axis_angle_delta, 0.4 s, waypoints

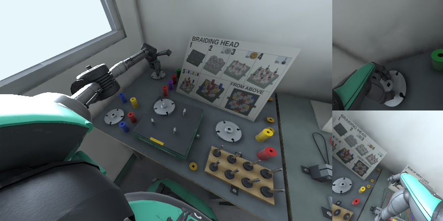R 420 -214 321, 0 0 -100, 100 0 0, 96, tips 15 -12 123, 21 106 124, 4 106 125, -13 107 122, -28 104 102. L 698 483 29, 0 0 -100, -87 -50 0, 33, tips 15 -22 125, 24 -71 125, 6 -70 125, -10 -40 66, -21 -39 60. Base. Head 31 43. Camera 136 42 463, 51 38 -77, 51 -86 -8

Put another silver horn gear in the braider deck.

right position: 0.0 0.0 0.0
left position: 0.0 0.0 -0.2; rotation: 0.92 -0.31 -0.25 0.1; gripper: 0.9; thumb: 0.2 -2.4 -0.7; index: -0.1 1.1 -0.2; middle: 0.0 1.2 -0.4; ring: 0.0 0.0 -0.3; little: 0.0 0.0 -0.2
base: 0.0 0.0 0.0
